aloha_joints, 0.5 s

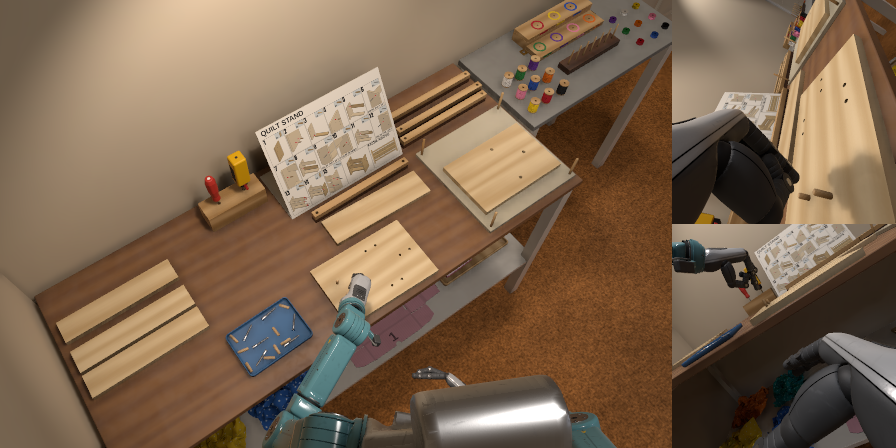R joints 36 9 -113 37 -143 -50 -86, 306 51 768, -40 88 -26, 91 41 0, 96, tips 15 -12 123, 21 104 125, 4 107 125. L joints 8 22 -17 103 -10 -51 12, 515 280 902, 34 33 -88, -94 23 -27, 0, tips 21 -44 80, 17 -47 124, 6 -44 74. Torso joints 410. Base. Camera -153 168 2397, 50 11 -86, 18 -98 -2
[0.134, 0.378, -0.303, 1.803, -0.172, -0.898, 0.203, 0.00, 0.021, -0.044, 0.080, 0.017, -0.047, 0.124, 0.006, -0.044, 0.074, 0.635, 0.158, -1.968, 0.651, -2.496, -0.866, -1.507, 1.00, 0.015, -0.012, 0.123, 0.021, 0.104, 0.125, 0.004, 0.107, 0.125, 0.410, 0.000, 0.000, 0.000]

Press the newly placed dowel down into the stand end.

[0.119, 0.515, -0.205, 1.702, 0.358, -0.672, 0.262, 0.00, 0.021, -0.044, 0.081, 0.017, -0.048, 0.125, 0.006, -0.044, 0.074, 0.637, 0.161, -1.967, 0.657, -2.495, -0.863, -1.509, 1.00, 0.015, -0.012, 0.123, 0.021, 0.106, 0.124, 0.004, 0.107, 0.125, 0.409, 0.000, 0.000, 0.000]
